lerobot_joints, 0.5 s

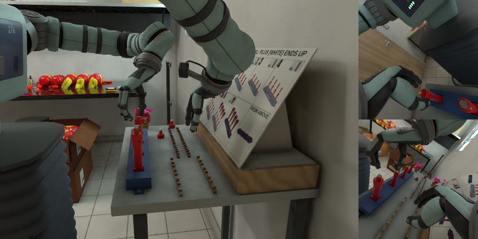R joints 111 43 -121 76 -25 59 92, 520 -72 932, -24 1 -97, 4 100 0, 30, tips 13 18 105, 18 60 105, 4 61 105. L joints 82 40 -67 102 136 -83 -36, 386 -14 948, 4 -3 -100, 66 75 0, 37, tips 13 -14 104, 18 -64 106, 3 -64 105. Torso joints 230. Base. Camera 405 -629 1107, 14 95 -28, 99 -15 0
{"right_j1.pos": 110.9, "right_j2.pos": 42.8, "right_j3.pos": -121.0, "right_j4.pos": 75.8, "right_j5.pos": -25.0, "right_j6.pos": 58.8, "right_j7.pos": 91.5, "right_grip.pos": 38, "right_thumb_x.pos": 13.0, "right_thumb_y.pos": 17.6, "right_thumb_z.pos": 104.5, "right_index_x.pos": 18.1, "right_index_y.pos": 60.5, "right_index_z.pos": 105.3, "right_middle_x.pos": 3.9, "right_middle_y.pos": 60.8, "right_middle_z.pos": 105.4, "left_j1.pos": 82.2, "left_j2.pos": 39.6, "left_j3.pos": -66.6, "left_j4.pos": 101.6, "left_j5.pos": 135.9, "left_j6.pos": -82.7, "left_j7.pos": -36.1, "left_grip.pos": 46, "left_thumb_x.pos": 12.8, "left_thumb_y.pos": -14.2, "left_thumb_z.pos": 104.5, "left_index_x.pos": 17.5, "left_index_y.pos": -64.0, "left_index_z.pos": 105.6, "left_middle_x.pos": 2.9, "left_middle_y.pos": -64.2, "left_middle_z.pos": 105.2, "t1.pos": 230.0, "forward.pos": 0.0, "left.pos": 0.0, "turn_left.pos": 0.0}

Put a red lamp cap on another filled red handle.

{"right_j1.pos": 110.9, "right_j2.pos": 42.8, "right_j3.pos": -121.0, "right_j4.pos": 75.7, "right_j5.pos": -25.0, "right_j6.pos": 58.9, "right_j7.pos": 91.5, "right_grip.pos": 38, "right_thumb_x.pos": 13.1, "right_thumb_y.pos": 17.0, "right_thumb_z.pos": 104.6, "right_index_x.pos": 18.1, "right_index_y.pos": 60.0, "right_index_z.pos": 105.4, "right_middle_x.pos": 3.9, "right_middle_y.pos": 60.4, "right_middle_z.pos": 105.4, "left_j1.pos": 69.3, "left_j2.pos": 64.9, "left_j3.pos": -64.3, "left_j4.pos": 118.2, "left_j5.pos": 107.7, "left_j6.pos": -57.4, "left_j7.pos": -11.0, "left_grip.pos": 46, "left_thumb_x.pos": 13.2, "left_thumb_y.pos": -14.2, "left_thumb_z.pos": 104.5, "left_index_x.pos": 17.5, "left_index_y.pos": -64.7, "left_index_z.pos": 105.5, "left_middle_x.pos": 3.0, "left_middle_y.pos": -64.9, "left_middle_z.pos": 105.2, "t1.pos": 230.0, "forward.pos": 0.0, "left.pos": -0.1, "turn_left.pos": 0.0}
